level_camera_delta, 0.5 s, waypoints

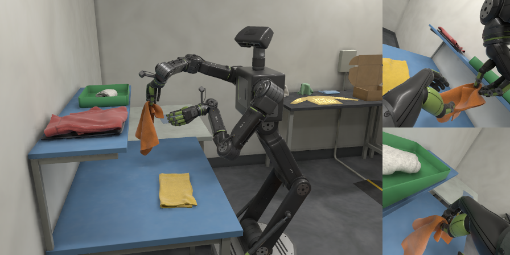R -216 413 1661, -17 98 7, -39 -13 91, 6, tips 13 36 125, 21 57 126, 4 57 126, -12 51 122, -28 53 109. L -112 475 1640, -96 21 19, 20 0 98, 40, tips 15 -19 124, 21 -75 125, 4 -75 125, -13 -75 122, -28 -77 109. Base. Camera 1574, 0 31 95, 100 1 0

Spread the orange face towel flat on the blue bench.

R501499501500500500494t501503499i500497499m500500500r500500500l500500500 L500500501500500500499t500499500i500501500r500500500l500501500 B500500500
